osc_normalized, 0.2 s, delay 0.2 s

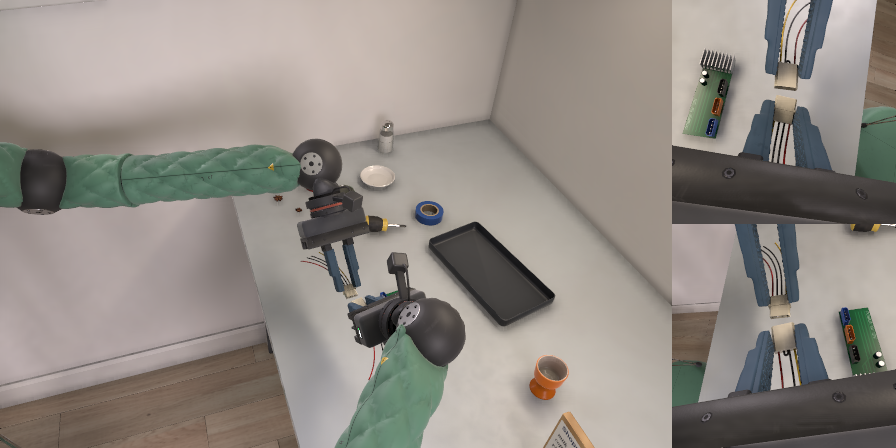R 646 -338 106, 34 71 -61, 90 -43 0, 22. L 671 -287 107, -36 -59 -73, -86 51 0, 20. Camera 168 -634 804, 59 44 -68, 60 -80 1

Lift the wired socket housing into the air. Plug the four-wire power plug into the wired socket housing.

[0.001, 0.001, 0.000, 0.000, 0.000, 0.000, 1.00, -0.017, -0.029, 0.002, -0.002, -0.018, 0.028, 1.00]
